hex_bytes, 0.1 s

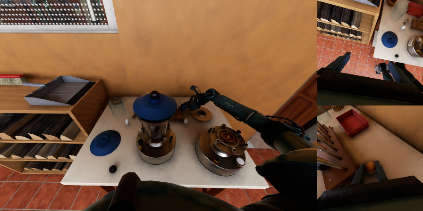R 159 470 546, -64 69 33, 46 0 89, 29. L -437 199 110, 1 91 42, 100 0 -3, 110. Base. Camera 490, 0 64 77, 100 0 0

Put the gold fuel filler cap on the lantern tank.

88F7FF77A800800800D32800800800800800800000800800800
